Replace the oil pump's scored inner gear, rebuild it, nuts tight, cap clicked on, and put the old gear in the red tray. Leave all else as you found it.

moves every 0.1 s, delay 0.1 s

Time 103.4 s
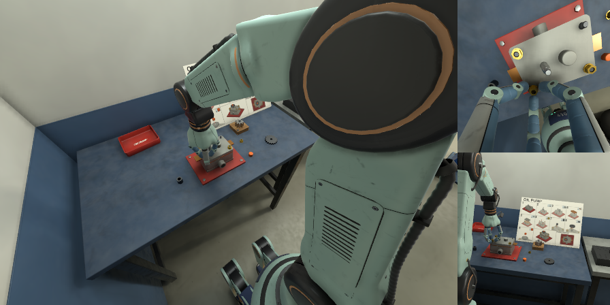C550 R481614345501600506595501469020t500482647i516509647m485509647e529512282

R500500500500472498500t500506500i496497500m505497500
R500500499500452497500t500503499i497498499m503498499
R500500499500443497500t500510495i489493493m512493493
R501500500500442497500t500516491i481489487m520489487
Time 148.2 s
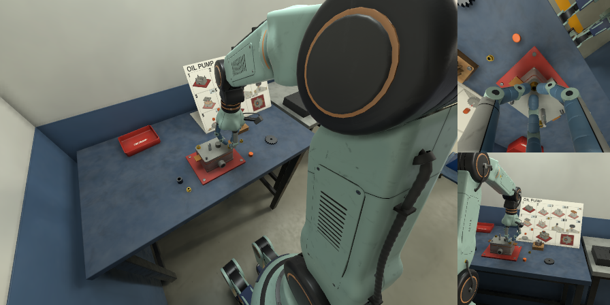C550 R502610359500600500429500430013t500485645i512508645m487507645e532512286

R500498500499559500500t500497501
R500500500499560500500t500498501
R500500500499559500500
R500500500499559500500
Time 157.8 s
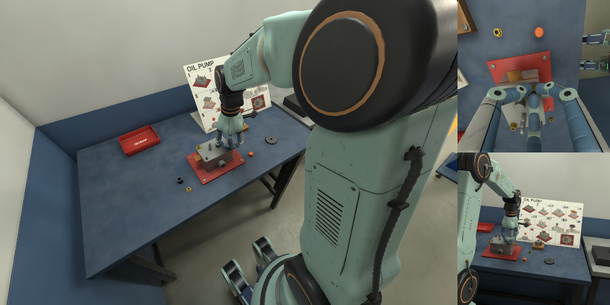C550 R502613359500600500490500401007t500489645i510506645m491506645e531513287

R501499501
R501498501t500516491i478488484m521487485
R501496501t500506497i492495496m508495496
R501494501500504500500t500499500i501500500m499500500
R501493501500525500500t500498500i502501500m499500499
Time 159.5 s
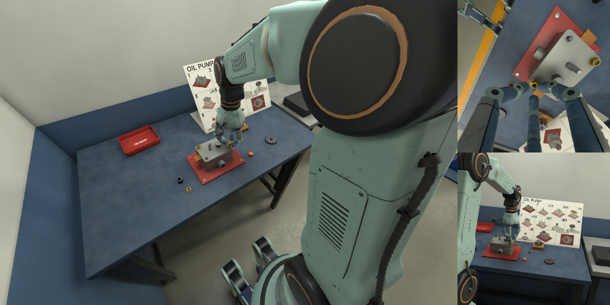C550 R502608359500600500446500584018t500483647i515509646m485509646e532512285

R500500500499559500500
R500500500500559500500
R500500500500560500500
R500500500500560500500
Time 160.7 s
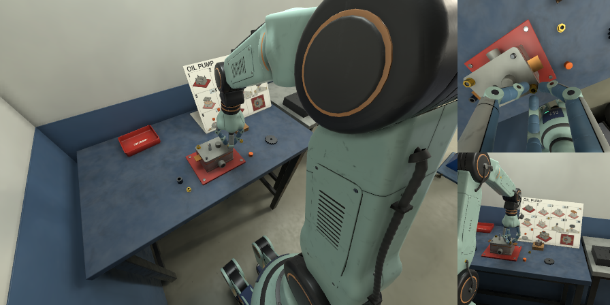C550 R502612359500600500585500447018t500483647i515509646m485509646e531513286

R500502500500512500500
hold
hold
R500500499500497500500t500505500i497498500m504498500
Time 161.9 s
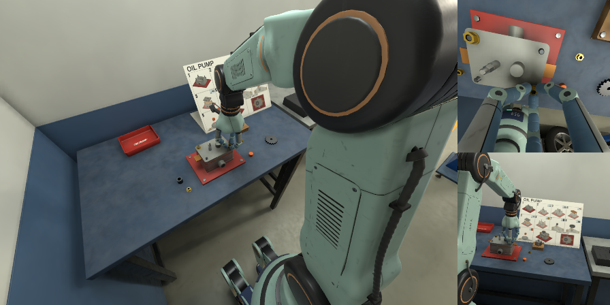C550 R502613359500600500594500534010t500487647i511506646m489506647e531513287

R501500501500445500500
R500500501500445500500i490494494
R500500500501445500500i490495494
R500499500501445500500
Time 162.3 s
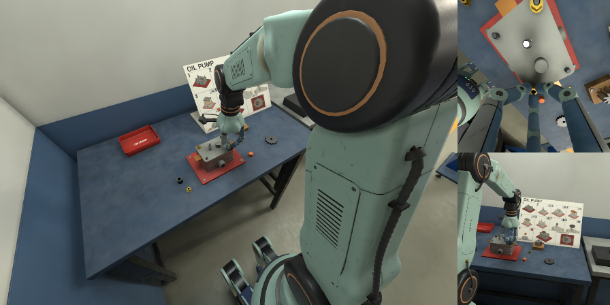C550 R502613359500600500538500592009t500488647i511506646m490506646e531513287

R501498500500445500500
R501498501500445500500
R500498501500445500500
R500499500501445500500t500509495i489495494m509492494
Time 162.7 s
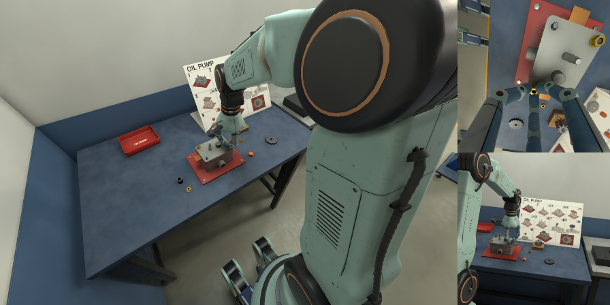C550 R502612359500600500457500590008t500488647i511506646m490507646e531513287

R500500500501445500500
R500500500500445500500
R500500500500445500500
R500500500500445500500
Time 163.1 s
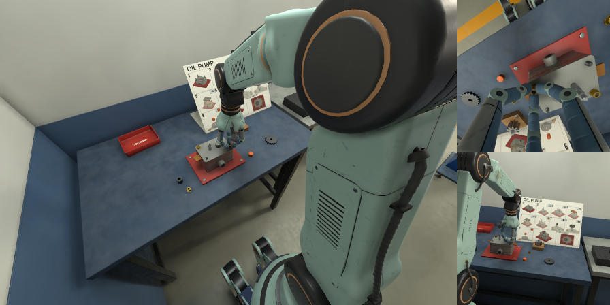C550 R502612359500600500404500529008t500488646i511506646m490506646e531513287

R500500500501445500500
R500500500501444500500
R500500500501445500500
R500500500500445500500
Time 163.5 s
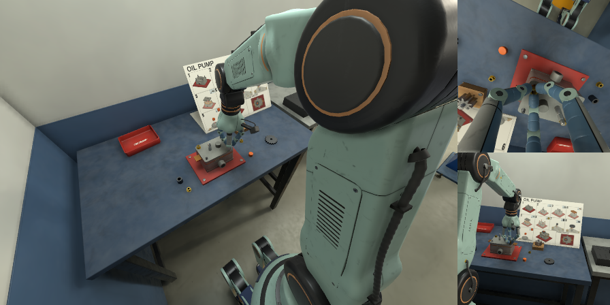C550 R502612359500600500414500448008t500488646i511506646m490506646e531513287

R500500500500445500500
R500500500501445500500
R500500500501449500500
R500500500500468500500
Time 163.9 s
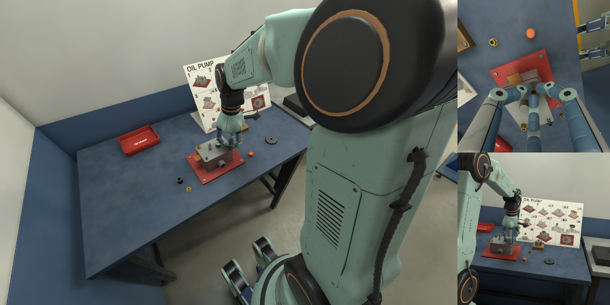C550 R502612359500600500470500405008t500488646i511506646m490506646e531513287

Ri489495494m508492495
Rt500507497i490496495m507493496
R500500500501500500500t501506497i492497496m505494497
Rm506494496
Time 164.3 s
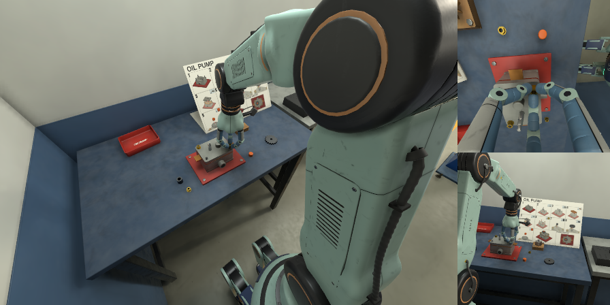C550 R502612359500600500498500400009t500488647i510507646m489506647e531513287

Ri493496496
hold
hold
hold
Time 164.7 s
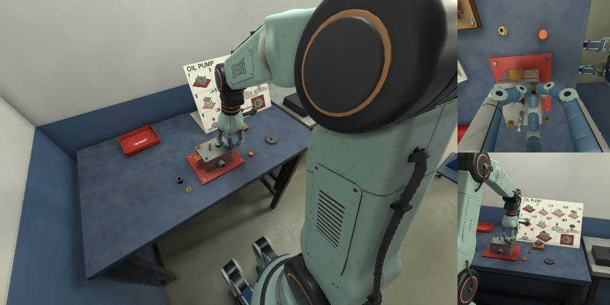C550 R502612359500600500498500400009t500488647i510507646m488505647e531513286

R500501499
hold
hold
hold
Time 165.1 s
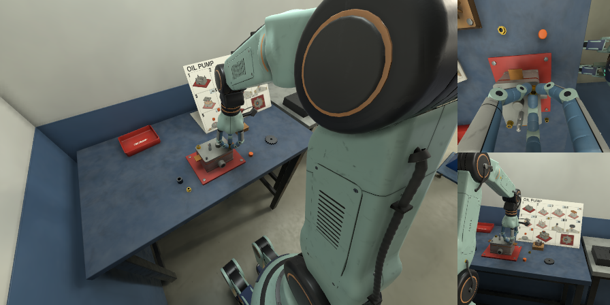C550 R502613359500600500498500400009t500488646i510506646m488505647e531513286

R500498500i494496497m508496496
R500495500
R500491500
R501489501500503500500
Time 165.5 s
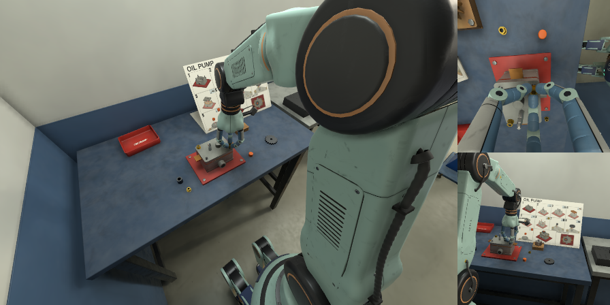C550 R502612359500600500498500400009t500488646i510506646m488506647e532513286

R505489505499516500500
R510490510499530500500
R516494516500542500500i493495496m508494495
R520498519500549500500t500507497i492495496m509494495
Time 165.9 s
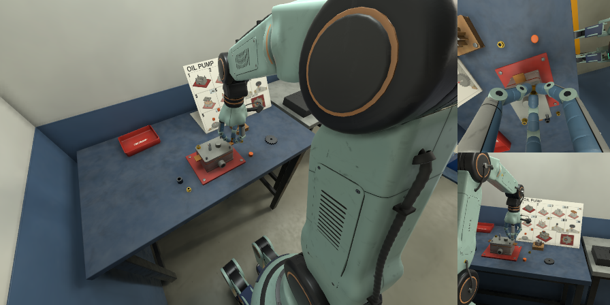C550 R505607362500600500467500406009t500488646i510506646m488506647e532512286

R521506520499551500500t500508496i491494495m510493494
R519514519499551500500t500509496i490494494m511493494
R517521516500552499500
R514525513500552499500
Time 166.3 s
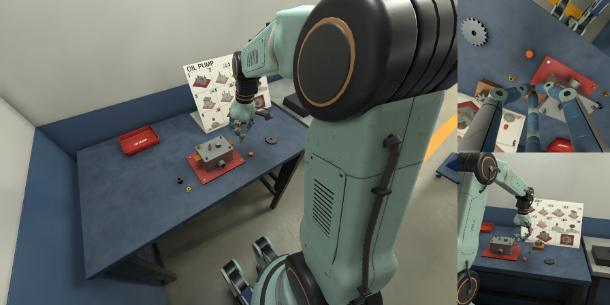C550 R514610370499600499411499455008t500488646i510506646m489505647e532515292

R511528510500552500500i490495495
R509528509500551500500
R508527507500552500500
R507525505500550500500
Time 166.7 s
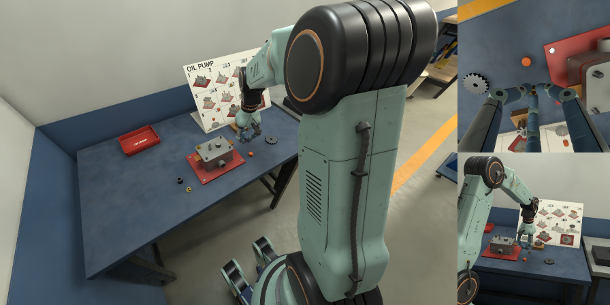C550 R519622375500600500405500531008t500488647i510506646m489506647e532518299

R505521504500541499500
R504516504500529499500
R502514502500515500500
R500512500
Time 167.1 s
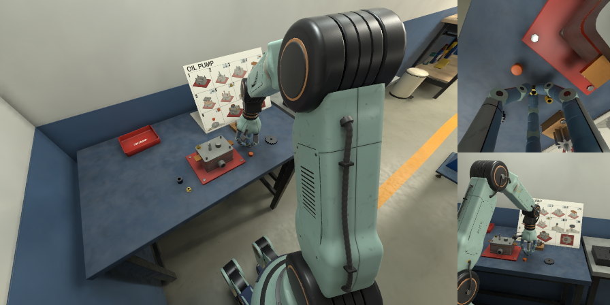C550 R521631377500600500435501576008t500488646i510506646m489506647e532521305

R500508499t500507497i492495496m509494495
R500504500501500500500t500506497i494496497m508495496
R500502500
Rt500507496i492495495m508495495
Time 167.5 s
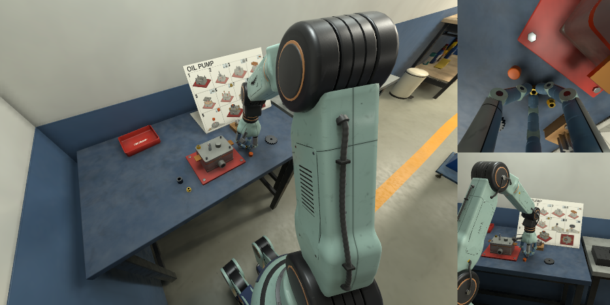C549 R521634377500600501436500577009t500488647i511506646m489506647e531522306

Rt500508497i491495495m509494495
Rt500509496i490494494m510493494
hold
hold
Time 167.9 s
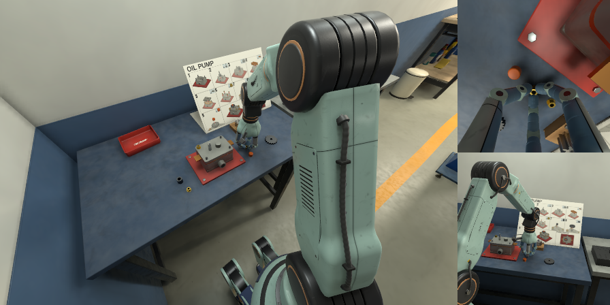C549 R521634377500600501436500577008t500488646i510506646m489506646e531522306

Rt500504498i495497497m505497497
R500501500t500500501i500500501m501500500
Rt500498500i502501500m498501500
Rt500495500i503502500m496502500
Rt500493500i505503500m495502500
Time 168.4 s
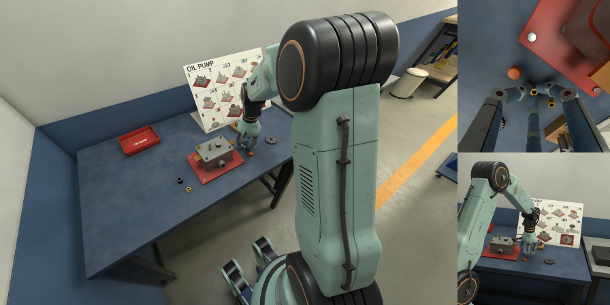C550 R521634377500600501436500577011t500488647i512507647m488507647e531522306

Rt500493500i505503500m495503500
Rt500494500m495503500
Rt500495500
R500499500t500497501i502501501
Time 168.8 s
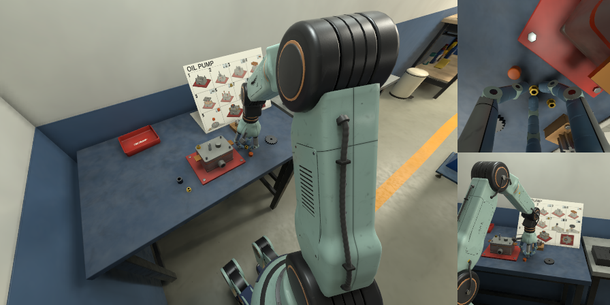C550 R521634377500600501436500577022t500481646i516509646m483509646e531522306

R500497500t500500501i499499500m501500500
R500494500t500505499i494496498m507497498
R500489500t500509497i490494495m511494496
R499483500499507500500t500501500i499500500m501500500
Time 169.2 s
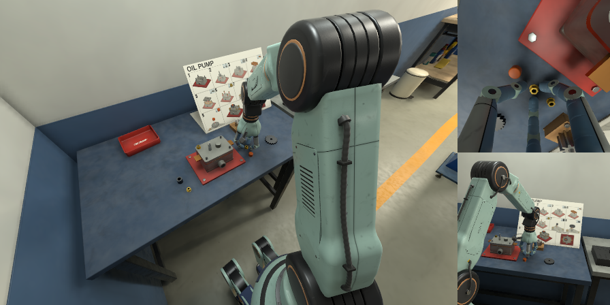C550 R521633376500600501436500577022t500480646i516509646m484509646e532522305

R496476499499520500500i504503502m496502502
R492467498500532499500
R489459497500539499500
R485454495500542499500
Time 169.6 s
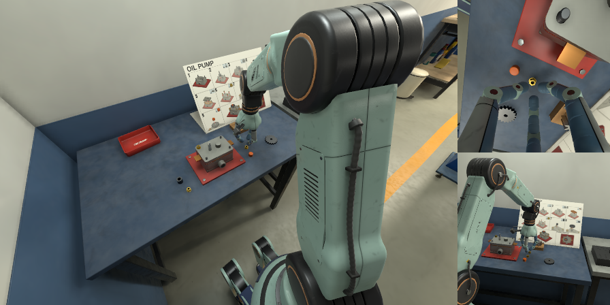C550 R519622376501600500460500591020t500482646i515509646m485509646e532519301

R481454493499543499500
R473460491499544500500
R464468488500544499500
R457476485500544499500
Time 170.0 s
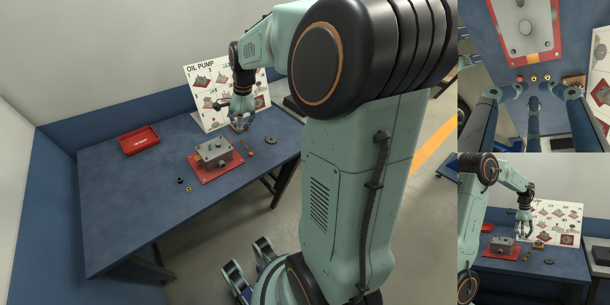C550 R510603373502600500523500597021t500481646i516509646m484509646e531515293

R454483484500544499500
R452489483500544499500
R452494483501544499500
R453504483501545499500
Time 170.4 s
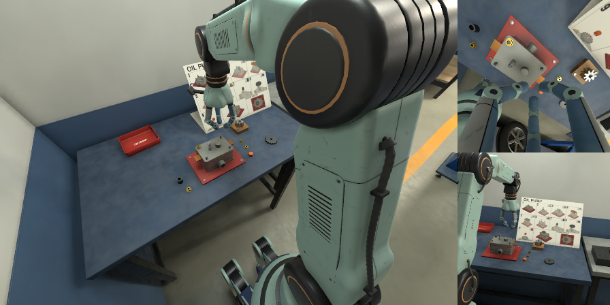C550 R491594366504600499578497563021t500481646i516509646m484509646e527515291

R459517485501544499500
R470526489501544499500
R484526494502544499500
R495522498502539500500
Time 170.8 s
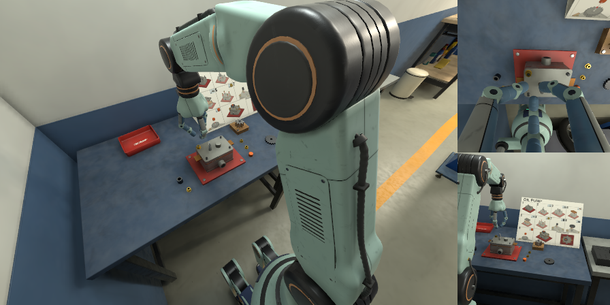C550 R474600360506600499600494501021t500481646i516509646m484509646e521518293

R499515499502530500500
R500508500501518500500
R500504500500508500500
hold
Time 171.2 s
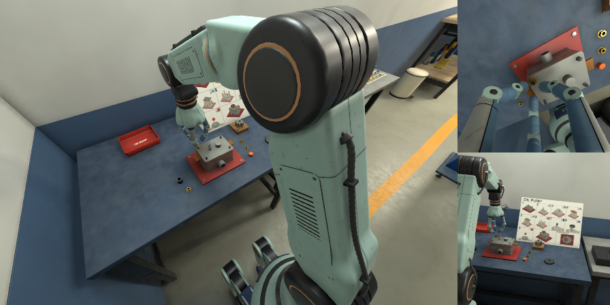C550 R472607359506600499590494457021t500481646i516509646m484509646e519519295

hold
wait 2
R500503500
R500506500500499500500
R500510500
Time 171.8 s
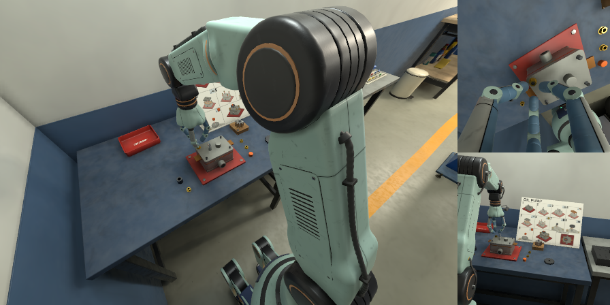C550 R472608359506600499589494455021t500481646i516509646m484509646e519520295

R500512500
R500510500
R500508500
R500505500
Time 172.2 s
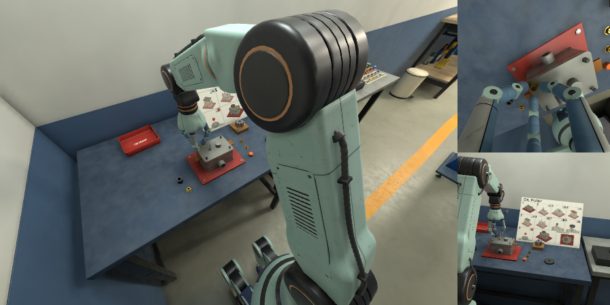C550 R472612359506600499590494456021t500481646i516509646m484509646e518520296

R500503500
hold
hold
hold
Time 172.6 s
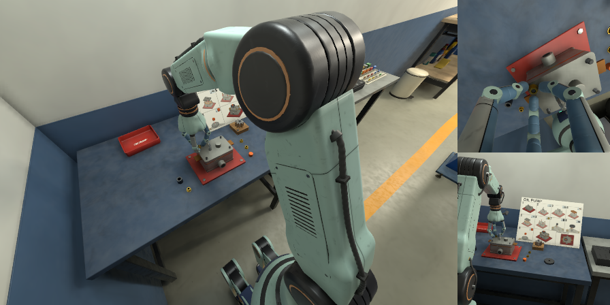C550 R472614359506600499590494456021t500481646i516509646m484509646e518521296

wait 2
R500500500500498501500t500504500i496498500m504498500
R500500500500495502500
R501500500500488501500t500504500i496497500m504498500
R501500500500479501500t500501500i498499500
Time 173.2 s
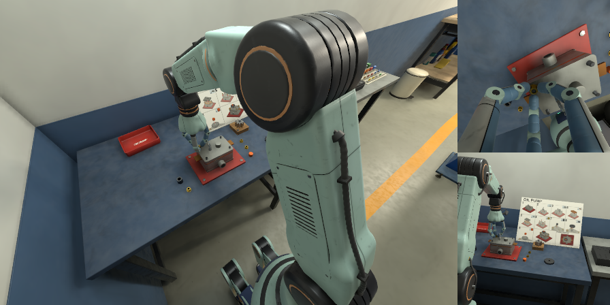C550 R472614359504600499592496461015t500485646i513508646m487508646e518520296

R500500500499465501500t500506497i492495496m508495496
R500500500498452500500t500507497i492495495m508495495
R500500500498446500500t500508497i491494495m509495495
R500500499498446501500t500508496i491494495m509495495
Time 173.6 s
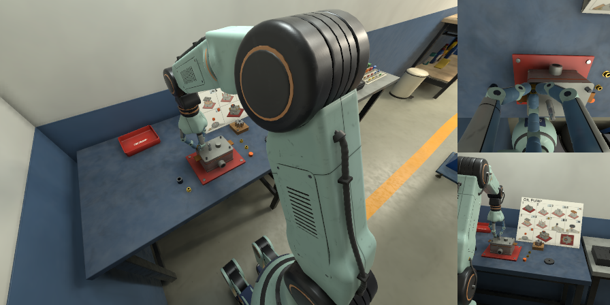C550 R472614359505600499598496519009t500486646i510506646m489506645e519520296

R500499499498446501500t500509496i490493494m510494495
R500499500498445501500t500509495i488493493m510493494
R500500500498445501500t500510495i487492492m511493493
R500501500498446501500t500510495i486491491m512494493
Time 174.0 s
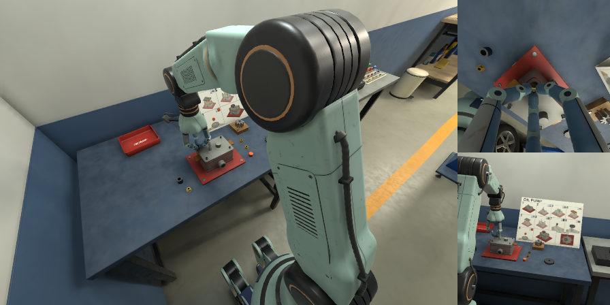C550 R472614359504600499553498585008t500488645i510507646m490505645e519520296

R500501499498446501500
R500501499498445500500t500506497i490493494m507498497
R500503499498446500500t500500501i495497498m504498498
R500503499498446500500t500501500i494496497m505497497
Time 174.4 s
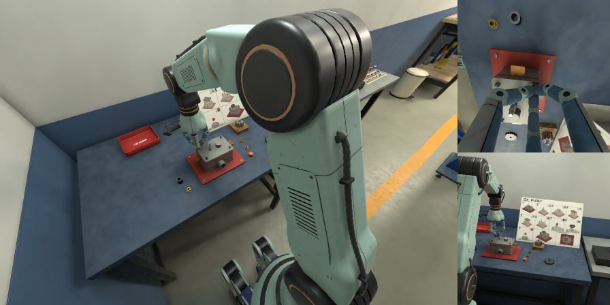C550 R472613359504600500474501597001t500493643i508505644m492504644e519520295

R501503499497445500500i493496496m507496496
R501504499497445500500t500502499i492495496m508496496
R501504499498446501500t500503498i491494495m509495495
R501504499498446501500t500504498i490494494m510495494
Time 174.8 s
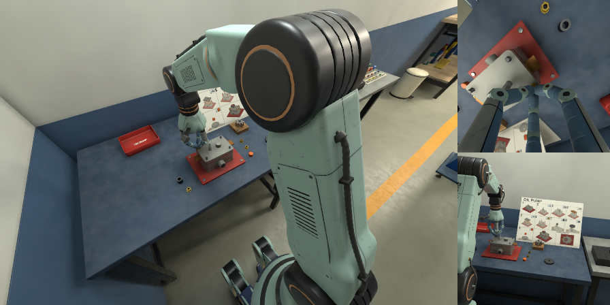C550 R472613359504600499412504547000t500493643i508505644m492504644e519520296

R501504499498445500500t500505497i489494493m511494493
R501504499498445500500i488493492m512494493
R501504499498446500500t500506496m513493492
R501504499498446500500t500507496i486492491m514493491
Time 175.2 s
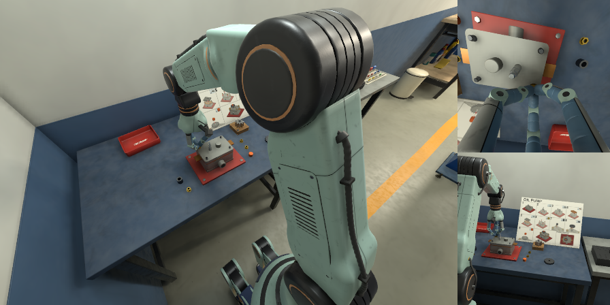C550 R472613359503600500406503466000t500493643i507504644m492504644e519520295

R501504500498446500500t500508496i485492490m515492491
R501504500498445500500t500509495i484491489m516492490
R501504500498446500500t500510494i484491488m516491489
R501504500498449500500i483490487m517490488
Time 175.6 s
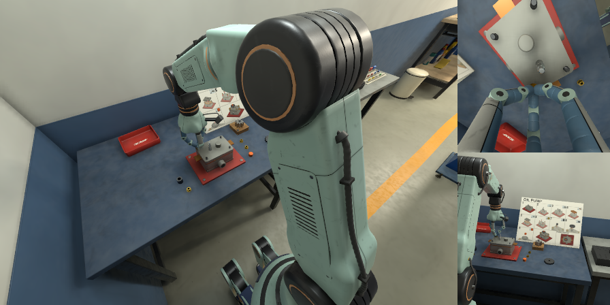C549 R472613359504600500460501408000t500493643i507504644m492504644e519520296

R501504500499468500500t500511493i482490486m518490487
R501504500499488500500t500512493i481489486m519489486
Ri480489484m520489485
Rt500513492i479488484m521489484
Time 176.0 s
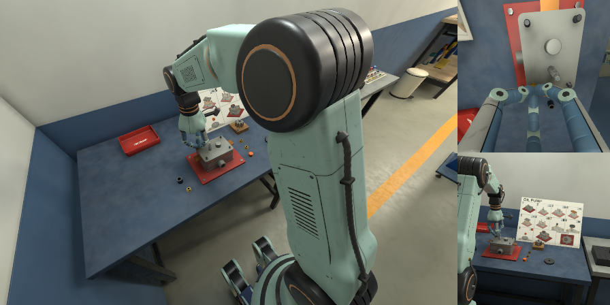C549 R472613359503600499498499400000t500493643i507504644m492504644e519520296

hold
R501502500t500508495i485492489m515492490
R500499500500505499500t500497501i498499498m502499499
R500497500501526498500t500490503i507505502m493505502
R500494500502547497500t500489504i509506503m491506503
R500491500502558498500i508505503
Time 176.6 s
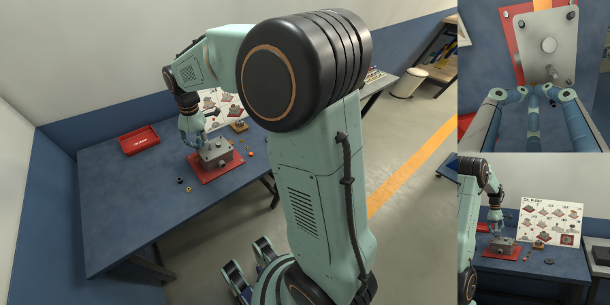C550 R472612359505600499482500402004t500489644i508505644m492505644e519520295

R500490501502559499500t500497501
R500494500503559499500
R500498500503559499500
R500500500503560499500
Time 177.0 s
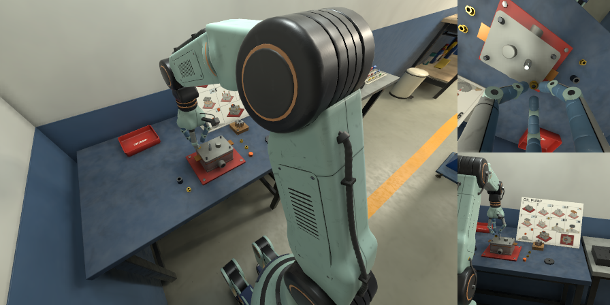C550 R472609359506600499419504441021t500482647i516509647m484509647e519520295

R500500501503559499500
R500500500503559499500
R500500500503559499500
R500500500503560499500
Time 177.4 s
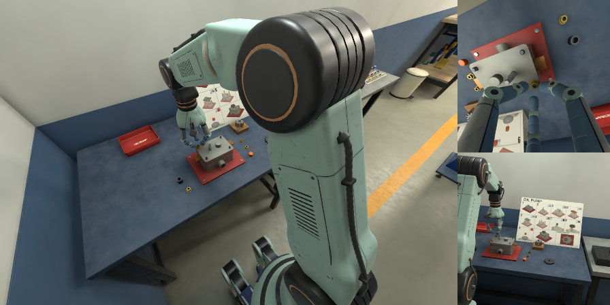C550 R472609359506600499407506537021t500482647i516509647m484510647e519520295

R500500500503560499500
R500500500503559499500
R500500500503559499500
R500500500503559500500
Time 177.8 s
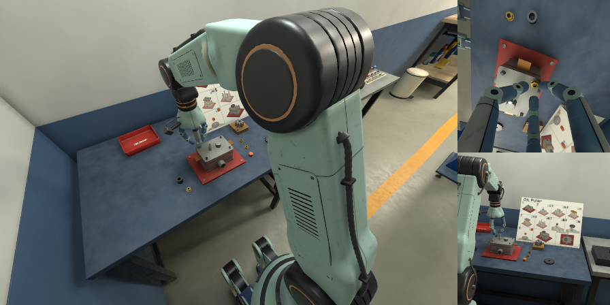C550 R472609359506600499472503596021t500482647i516509647m484510647e519520295

R500500500503560499500
R500500500503559499500
R500501500503560499500
R500500500503559499500
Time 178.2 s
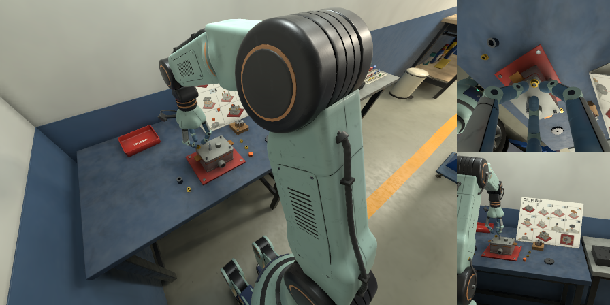C550 R472609359506600498557498582021t500482647i516509647m484510647e519520295

R500501500503559499500
R500505500504560499500
R500510500503559499500
R500511500503558499500
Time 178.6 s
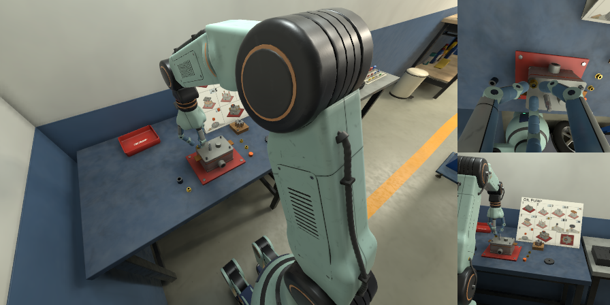C550 R472610359506600499600494506021t500482647i516509647m484510647e519520295

R501510500503556499500
R500506499502534499500
R500502500501512500500
R500500500500502500500
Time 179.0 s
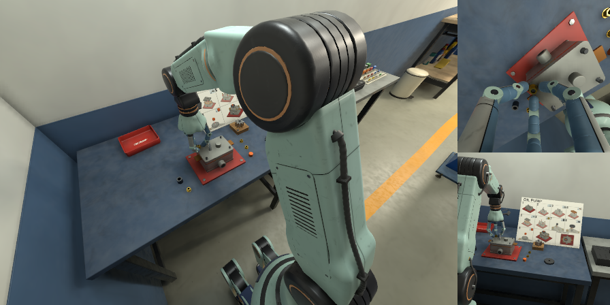C550 R472614359506600499578495438021t500482647i516509647m484510647e518520296

R500500500
Rt500505500i496497500m504497500
R500500500500498500500
R500500500500492500500t500505500i495497500m505497500
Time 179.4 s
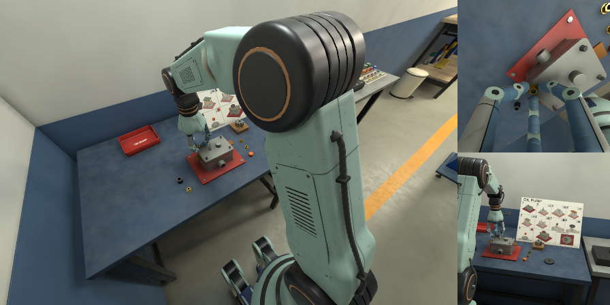C550 R472614359506600499577495437017t500484647i514508647m485508647e518521296

R500500500499473500500t500503499i496498498m504498498
R500500500497452501500t500510495i488493493m512493493
R500500500497443501500t500508496i490494494m510495494
R500500500497442501500t500510495i489493493m510494494
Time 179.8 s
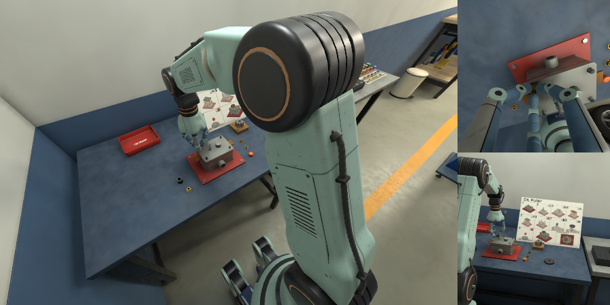C550 R472614359506600499598494482009t500487646i510507646m489506645e518521296

R500500499497441501500t500510495i488492493m511494494
R500500499497441501500t500511494i487492492m512493493
R500500499497441501500t500511494i486491491m513493492
R500500500497442501500t500512494i485490491m514492492
